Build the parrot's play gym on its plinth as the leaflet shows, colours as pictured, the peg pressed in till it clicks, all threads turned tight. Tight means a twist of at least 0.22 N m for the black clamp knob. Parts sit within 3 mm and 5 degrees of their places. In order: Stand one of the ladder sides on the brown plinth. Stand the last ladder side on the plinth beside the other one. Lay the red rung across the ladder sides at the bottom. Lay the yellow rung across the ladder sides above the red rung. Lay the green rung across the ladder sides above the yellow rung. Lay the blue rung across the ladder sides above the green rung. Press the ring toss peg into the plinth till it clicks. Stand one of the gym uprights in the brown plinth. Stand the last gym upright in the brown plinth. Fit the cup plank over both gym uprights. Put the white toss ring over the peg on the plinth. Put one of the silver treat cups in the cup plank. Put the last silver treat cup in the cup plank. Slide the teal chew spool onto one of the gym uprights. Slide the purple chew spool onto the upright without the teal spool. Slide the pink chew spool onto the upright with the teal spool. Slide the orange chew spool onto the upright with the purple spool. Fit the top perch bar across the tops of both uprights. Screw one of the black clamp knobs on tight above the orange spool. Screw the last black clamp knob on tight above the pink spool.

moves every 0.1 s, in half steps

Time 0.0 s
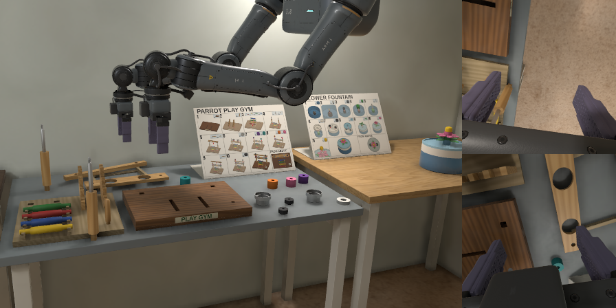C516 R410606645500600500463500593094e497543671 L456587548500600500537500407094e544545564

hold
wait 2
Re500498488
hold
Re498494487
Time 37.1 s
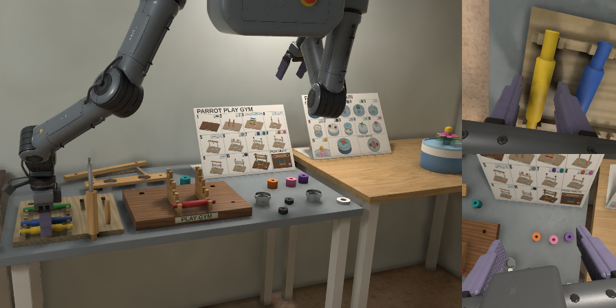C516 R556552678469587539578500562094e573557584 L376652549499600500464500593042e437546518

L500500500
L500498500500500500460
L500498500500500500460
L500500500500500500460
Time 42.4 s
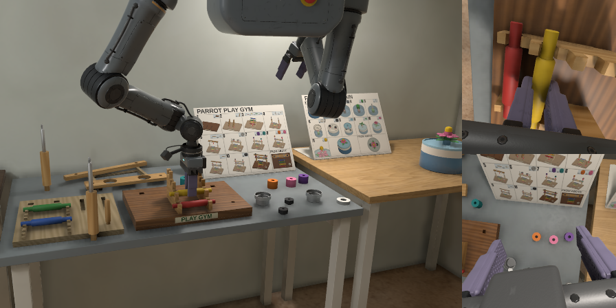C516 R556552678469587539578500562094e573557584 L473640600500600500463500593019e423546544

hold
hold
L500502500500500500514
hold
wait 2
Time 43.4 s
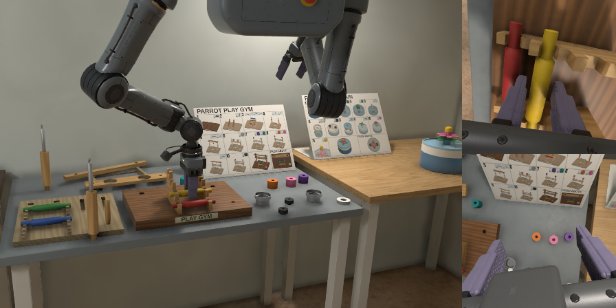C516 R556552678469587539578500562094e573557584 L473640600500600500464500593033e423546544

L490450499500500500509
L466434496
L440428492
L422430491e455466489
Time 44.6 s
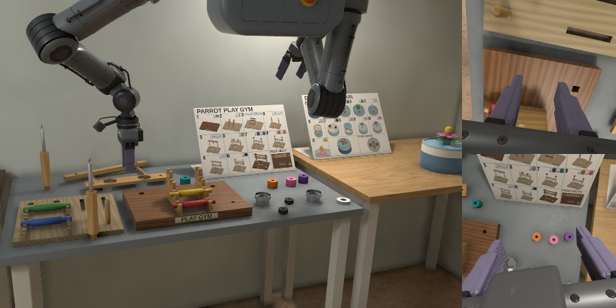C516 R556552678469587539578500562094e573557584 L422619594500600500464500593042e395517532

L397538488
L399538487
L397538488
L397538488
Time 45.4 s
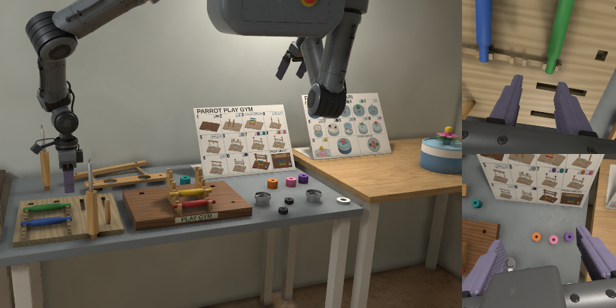C516 R556552678469587539578500562094e573557584 L376636589500600500464500593042e395517537

L410532490
L432524492
L458516494
L483508496
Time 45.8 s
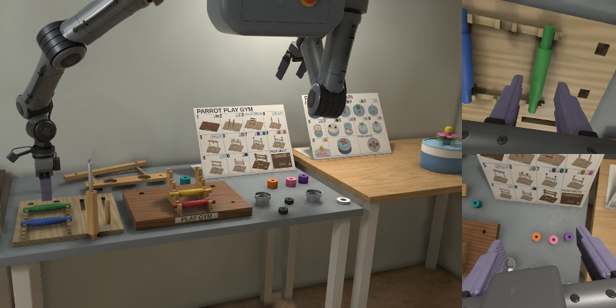C516 R556552678469587539578500562094e573557584 L361642588500600500464500593042e397522546

hold
hold
hold
L501518502501502502500
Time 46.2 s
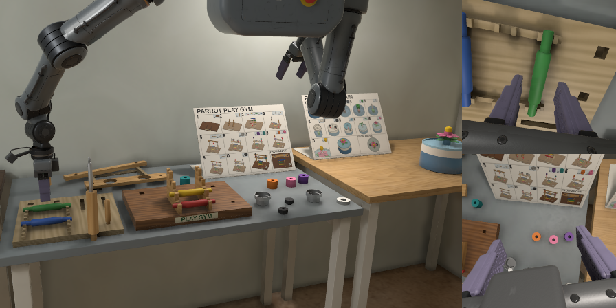C516 R556552678469587539578500562094e573557584 L361642587500600500464500593042e397522546

L504538502
L506546501
L500542500
L498524501
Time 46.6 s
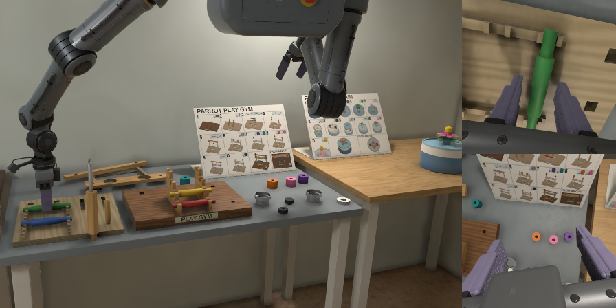C516 R556552678469587539578500562094e573557584 L361650587500600500465500594042e401528554

L500508500
hold
L500500500500500500460
L500500500500500500460
L500500500500500500460
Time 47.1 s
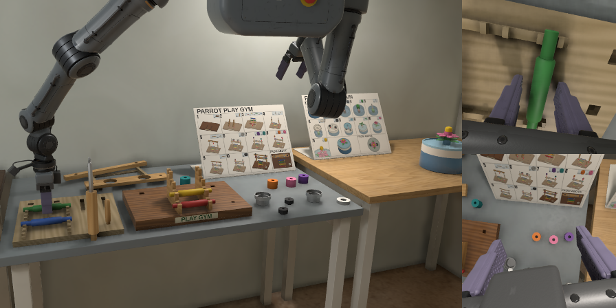C516 R556552678469587539578500562094e573557584 L361652588500600500465500594042e402529555

hold
hold
L498498501500500500469
hold
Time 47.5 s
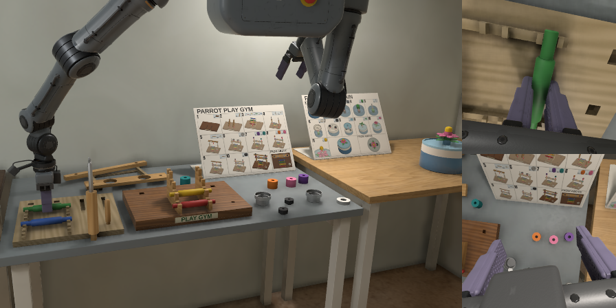C516 R556552678469587539578500562094e573557584 L361652588500600500465499594020e402529555

L500500500
hold
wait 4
L500480500
L506462501
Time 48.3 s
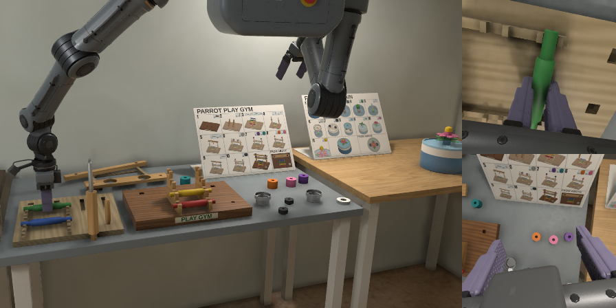C516 R556552678469587539578500562094e573557584 L362650588499600501465499594019e401528553

L531452504
L565452512
L587456517
L594458520
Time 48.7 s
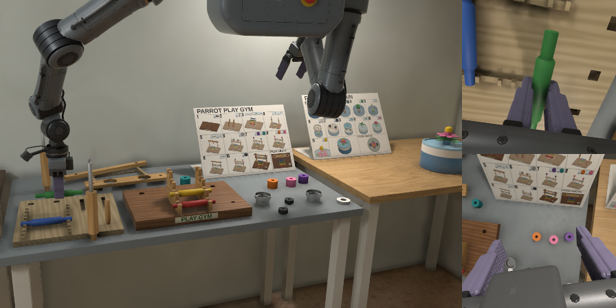C516 R556552678469587539578500562094e573557584 L373640590499600500465499594019e396520539

L597458520
L597460520
L597460520499498498500
L599460519
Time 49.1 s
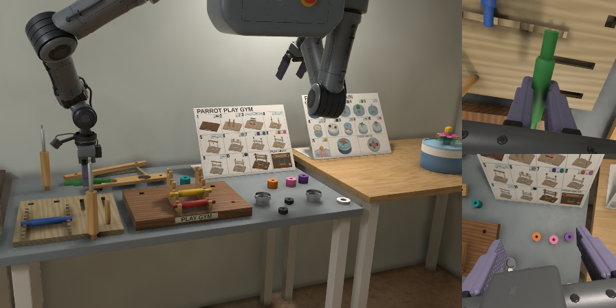C516 R556552678469587539578500562094e573557584 L395631594499600500465500594019e395517534

L596458519
L594458520
L595460522
L597462520
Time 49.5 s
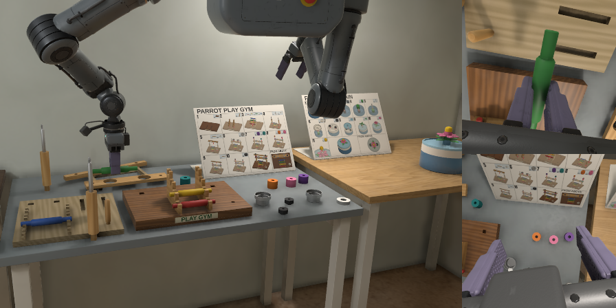C516 R556552678469587539578500562094e573557584 L416621598499600500464500593019e396519534

L599466519
L601472520
L603482523500498500500e530546542
L602494522e525536560
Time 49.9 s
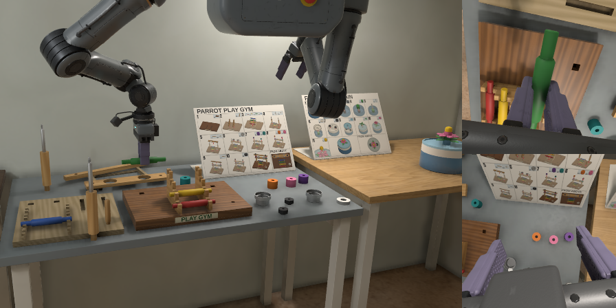C516 R556552678469587539578500562094e573557584 L439615603500600500464500593019e402527541

L600512521e521528572
L597528520e532536567
L593542518e549546549
L589550516e555548533
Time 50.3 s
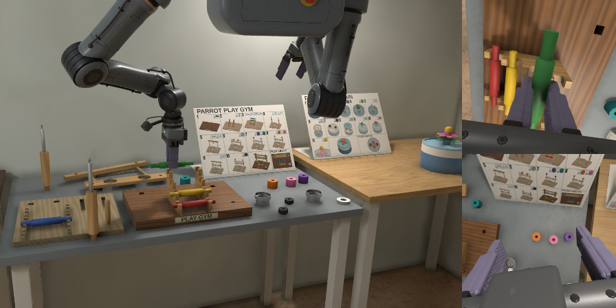C516 R556552678469587539578500562094e573557584 L460621607499600500464500593019e409536555

L564544511
L538534507
L514518503
hold
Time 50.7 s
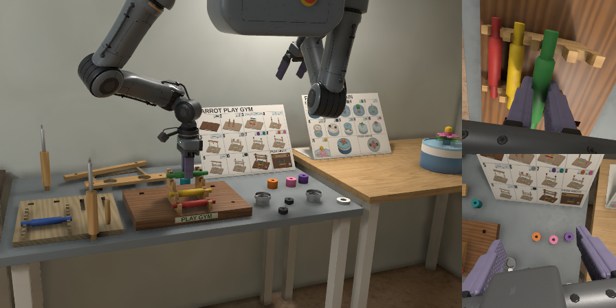C516 R556552678469587539578500562094e573557584 L470628609499600500464500593019e416541559

hold
L500510500
L501524502
L501530502
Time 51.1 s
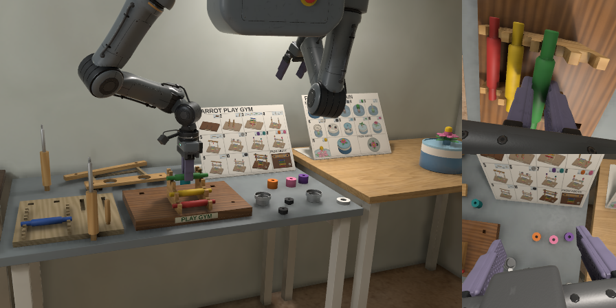C516 R556552678469587539578500562094e573557584 L470631609499600500464500593019e417541558

L500528500
L499518498
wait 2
L500502500500500500514
hold
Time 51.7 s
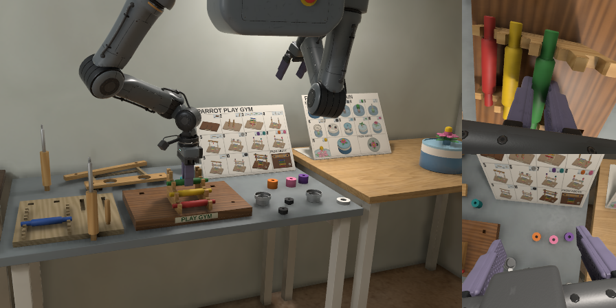C516 R556552678469587539578500562094e573557584 L470634609499600500464500593019e417542558

hold
hold
hold
L498500501
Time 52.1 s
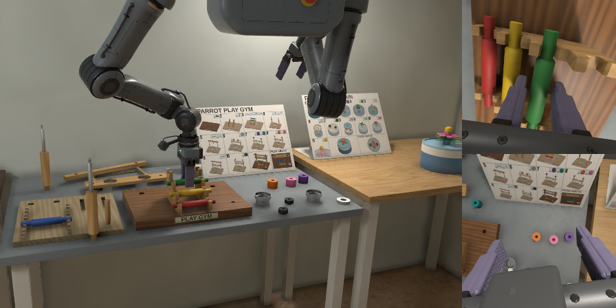C516 R556552678469587539578500562094e573557584 L470635609499600500464500593033e417542558

L498496501
L500480500
L496460501500500500509
L475444498
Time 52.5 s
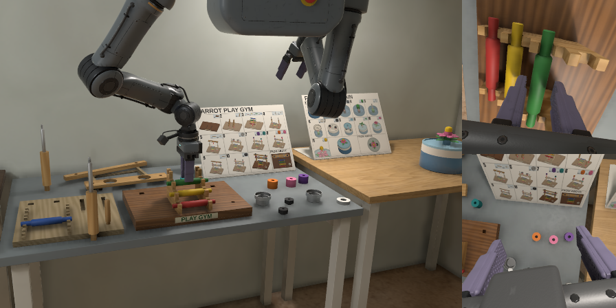C516 R556552678469587539578500562094e573557584 L469629609500600500464500593033e416541558

L449438495
L424440493e440452489
L410448490e426434486
L403460482e432430468
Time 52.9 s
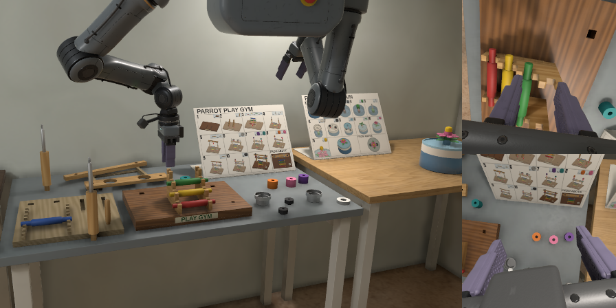C516 R556552678469587539578500562094e573557584 L451616607499600500464499593042e405531555

L400476472e442432452
L402494463
L403506458
L407518453500502500500
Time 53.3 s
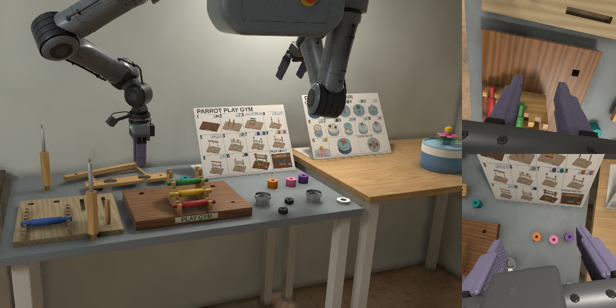C516 R556552678469587539578500562094e573557584 L430615599499600500464500593042e394517544

L411528451
L413534447
L415536446
L415538446
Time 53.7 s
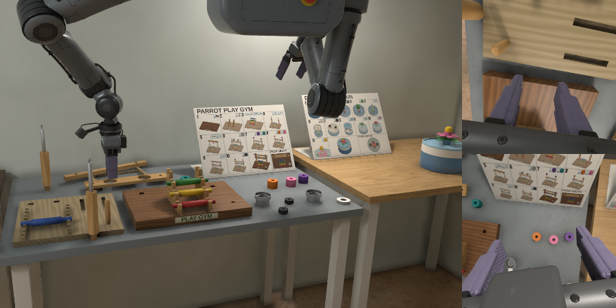C516 R556552678469587539578500562094e573557584 L411623587500600500465500593042e389506535

L416538448502502499500
L417538446
L417538446
L416538445
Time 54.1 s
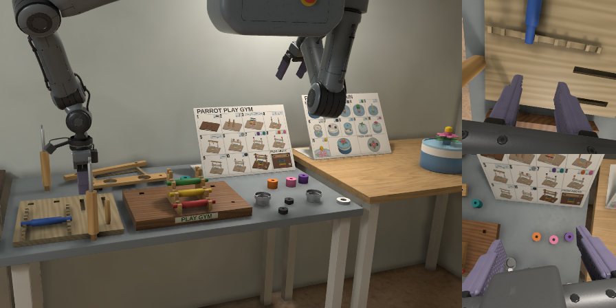C516 R556552678469587539578500562094e573557584 L392632576500600500465500594042e389502531

L417538446
L417538446
L420536450
L438528459
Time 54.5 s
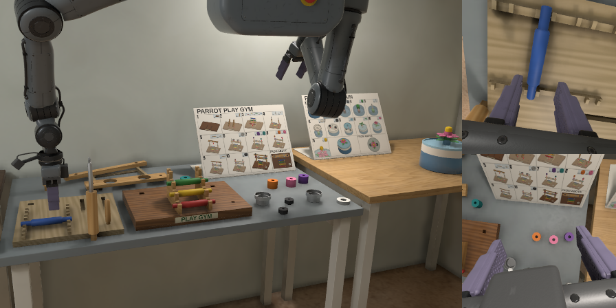C516 R556552678469587539578500562094e573557584 L374640564500600500465500594042e390504530

L458518472
L480510487
hold
hold
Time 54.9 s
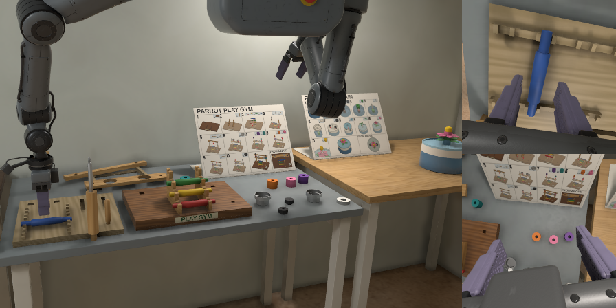C516 R556552678469587539578500562094e573557584 L370642562500600501465500594042e391507530

hold
L503520501498500501500
L504538499
L508546502
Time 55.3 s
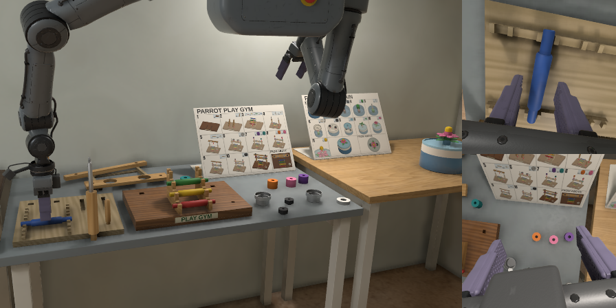C516 R556552678469587539578500562094e573557584 L371647562500600500465500594042e392511532

L503542501
L500526500
hold
hold
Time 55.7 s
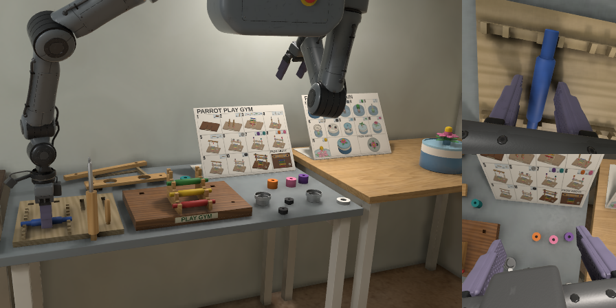C516 R556552678469587539578500562094e573557584 L371652562500600500465500594042e395516534

L498500501500500500460
L500500500500500500460
L500500500500500500460
L500500500
hold
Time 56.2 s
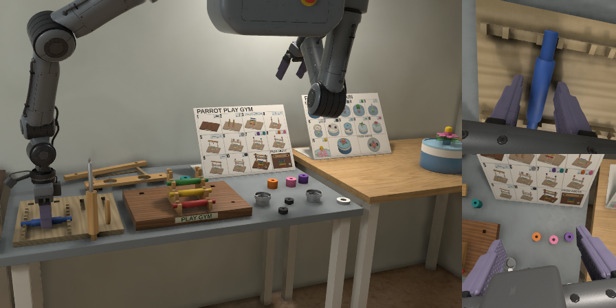C516 R556552678469587539578500562094e573557584 L371652562500600500465500594034e395516534

L501500502500500500466
L500500500
hold
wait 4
L500482500
